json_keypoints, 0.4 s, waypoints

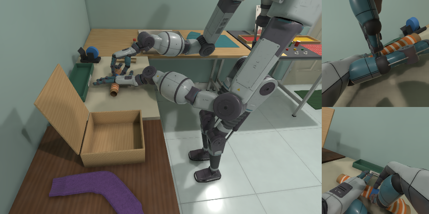R 663 -138 832, 26 30 -92, 96 5 29, 7, tips 21 39 153, 23 79 155, 9 54 92. L 679 -79 733, 46 -8 -88, -89 0 -47, 119, tips 155 -9 50, 37 -177 119, 6 -190 125. Base. Camera 555 830 1384, -13 -76 -64, -99 12 6
{"right": {"points": [631.2, -174.2, 942.2, 649.9, -138.9, 828.2, 675.9, -137.6, 836.1], "thumb": [21.3, 38.7, 152.9], "index": [23.3, 78.6, 155.0], "middle": [8.9, 53.9, 92.4]}, "left": {"points": [623.7, -70.4, 839.3, 617.8, -79.5, 701.1, 740.9, -79.4, 765.7], "thumb": [154.9, -9.0, 49.5], "index": [37.3, -177.3, 119.2], "middle": [6.3, -189.8, 125.4]}, "base": [0.0, 0.0, 0.000]}

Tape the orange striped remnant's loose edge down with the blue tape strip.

{"right": {"points": [640.5, -176.6, 944.8, 652.1, -140.6, 830.1, 678.4, -139.4, 836.4], "thumb": [21.4, 38.4, 152.9], "index": [23.9, 78.0, 154.8], "middle": [8.9, 54.0, 92.6]}, "left": {"points": [623.5, -70.4, 838.1, 617.7, -79.5, 699.9, 740.7, -79.4, 764.6], "thumb": [155.0, -8.8, 49.6], "index": [37.9, -177.8, 119.1], "middle": [6.1, -189.6, 125.3]}}
